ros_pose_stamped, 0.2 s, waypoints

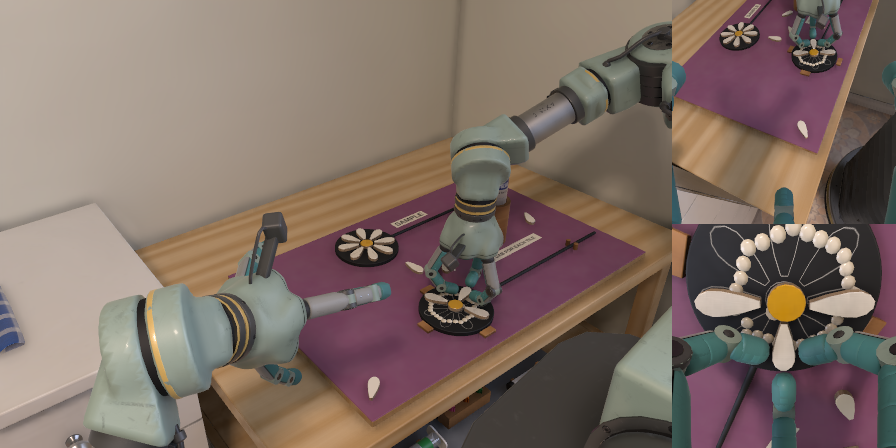R 455 -222 820, 1 0 -100, 97 -24 1, 24, tips 0 -20 133, 17 10 133, -17 10 132. L 416 127 1015, 29 -83 -48, -78 -49 39, 142, tips 0 82 147, 71 -41 147, -71 -41 147. Base. Camera 12 445 1430, 64 -57 -52, -68 -73 -3
right_pose: {position: {x: 0.4551, y: -0.2223, z: 0.8203}, orientation: {x: 0.787, y: 0.617, z: 0.002, w: 0.002}}
right_gripper: {position: 0.0236}
right_thumb: {thumb_x: 0.0000, thumb_y: -0.0203, thumb_z: 0.1329}
right_index: {index_x: 0.0172, index_y: 0.0103, index_z: 0.1328}
right_middle: {middle_x: -0.0166, middle_y: 0.0096, middle_z: 0.1321}
left_pose: {position: {x: 0.4165, y: 0.1270, z: 1.0152}, orientation: {x: 0.796, y: -0.327, z: 0.336, w: 0.382}}
left_gripper: {position: 0.1421}
left_thumb: {thumb_x: 0.0000, thumb_y: 0.0820, thumb_z: 0.1466}
left_index: {index_x: 0.0711, index_y: -0.0410, index_z: 0.1465}
left_middle: {middle_x: -0.0711, middle_y: -0.0411, middle_z: 0.1465}
base: {forward: 0.0000, left: 0.0000, turn_left: 0.000}

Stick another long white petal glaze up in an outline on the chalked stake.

right_pose: {position: {x: 0.4567, y: -0.2231, z: 0.8347}, orientation: {x: 0.789, y: 0.614, z: 0.004, w: 0.003}}
right_gripper: {position: 0.0237}
right_thumb: {thumb_x: 0.0000, thumb_y: -0.0199, thumb_z: 0.1329}
right_index: {index_x: 0.0169, index_y: 0.0101, index_z: 0.1327}
right_middle: {middle_x: -0.0163, middle_y: 0.0095, middle_z: 0.1320}
base: {forward: -0.0001, left: 0.0000, turn_left: 0.000}
